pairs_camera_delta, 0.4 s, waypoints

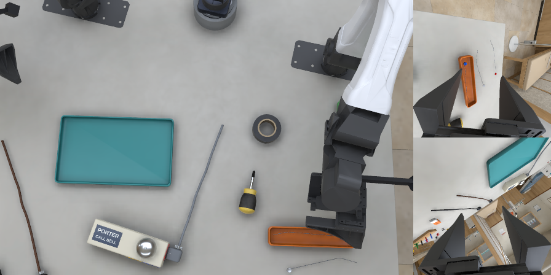R -407 -115 899, 25 86 45, 91 -5 -41, 75. L 287 171 854, 12 77 63, -26 63 -73, 75. Camera 1782, 0 -21 -98

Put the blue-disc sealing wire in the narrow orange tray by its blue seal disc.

R: position x=+0 y=+0 z=+0 | L: position x=+1 y=-21 z=-8 rotation rx=-13.4 ry=-3.7 rz=+6.8
